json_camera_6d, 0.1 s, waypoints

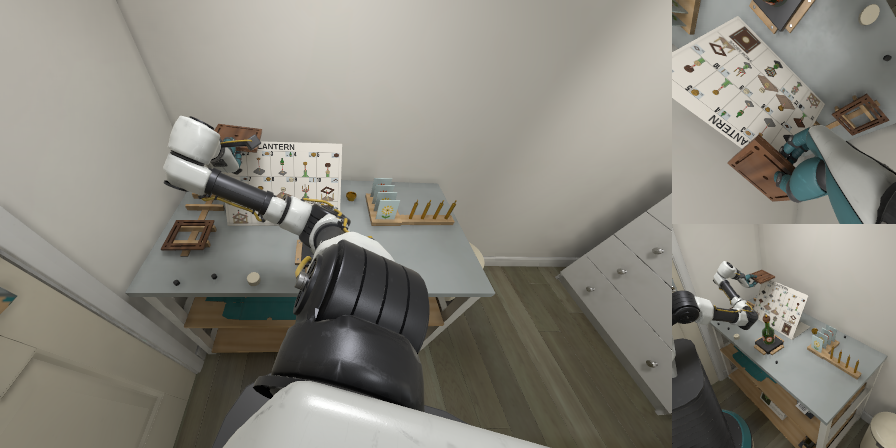R -288 -223 666, -14 -70 70, -6 71 70, 7, tips 15 40 123, 24 63 124, 6 60 124, -10 43 56, -22 42 50. Base. Head -77 46. Camera 1403, 7 -68 -73
{"arm": {"position": [-0.288, -0.223, 0.666], "rotation": [0.988, -0.058, 0.143, -0.059, 0.713, 0.698], "gripper": 0.007, "thumb": [0.015, 0.040, 0.123], "index": [0.024, 0.063, 0.124], "middle": [0.006, 0.060, 0.124], "ring": [-0.010, 0.043, 0.056], "little": [-0.022, 0.042, 0.050]}, "base": [0.000, 0.000, 0.000], "head": [-1.342, 0.802]}

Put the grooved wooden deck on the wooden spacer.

{"arm": {"position": [-0.288, -0.223, 0.665], "rotation": [0.988, -0.057, 0.144, -0.060, 0.717, 0.695], "gripper": 0.000, "thumb": [0.014, 0.059, 0.114], "index": [0.023, 0.057, 0.122], "middle": [0.006, 0.049, 0.119], "ring": [-0.010, 0.043, 0.056], "little": [-0.022, 0.042, 0.050]}, "base": [-0.060, -0.007, -0.001], "head": [-1.325, 0.802]}
